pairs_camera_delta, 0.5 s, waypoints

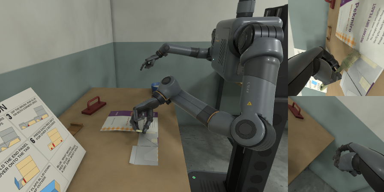R 38 -210 1383, -17 92 36, -99 -15 -8, 0, tips 35 77 95, 30 110 121, 6 40 65, -13 37 59. L -13 138 699, -12 93 -33, 98 5 -21, 8, tips 16 -34 124, 25 -58 124, 6 -57 124, -14 -43 56. Base. Camera 440, -1 -93 -37

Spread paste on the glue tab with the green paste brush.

R: position x=+0 y=+0 z=+0 rotation rx=-0.3 ry=-0.4 rz=-0.3 thumb thumb_x=+0 thumb_y=+0 thumb_z=+0 index index_x=+0 index_y=+0 index_z=+0 middle middle_x=+0 middle_y=+0 middle_z=+0 ring ring_x=+0 ring_y=+0 ring_z=+0 | L: position x=+52 y=+0 z=-5 rotation rx=+0.2 ry=+0.0 rz=+0.3 grip=-8 thumb thumb_x=+3 thumb_y=-19 thumb_z=-6 index index_x=-1 index_y=+8 index_z=-3 middle middle_x=+0 middle_y=+12 middle_z=-6 ring ring_x=+0 ring_y=+1 ring_z=+1 | base forward=+0 left=+0 turn_left=+0.0
